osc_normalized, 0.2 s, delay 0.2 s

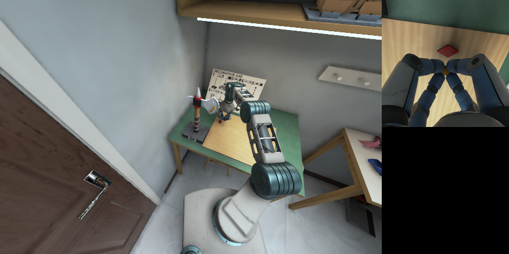R 699 -91 68, 0 0 -100, 45 -90 0, 12, tips 0 -16 156, 16 0 157, 0 15 157, -15 0 156. Base. Camera 17 164 771, 64 0 -77, 0 -100 0

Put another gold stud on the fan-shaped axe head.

[-0.022, -0.033, 0.021, 0.000, 0.000, 0.000, 1.00, 0.000, 0.000, 0.000, 0.000, 0.000, 0.000, 0.000, 0.000, 0.000, 0.000, 0.000, 0.000, 0.000, 0.000, 0.000]
